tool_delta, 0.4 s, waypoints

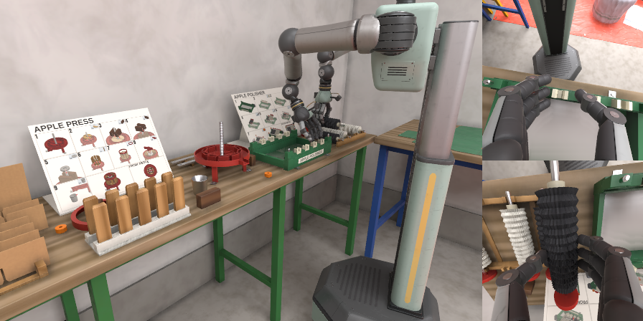R 417 364 1621, 0 100 0, -72 0 -69, 47, tips 0 -33 145, 23 31 146, 0 31 147, -23 31 146. L 321 395 1388, 42 83 -37, -64 -2 -77, 39, tips 0 29 145, 23 -26 146, 0 -28 147, -23 -27 146. Base. Camera 499, 0 34 94, 100 1 0

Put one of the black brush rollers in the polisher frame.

R509620486500500500485t500517496i500490498m500490498r500490498 L533591488500482500501t500501500i500499501m500500500r500499500 B500500500
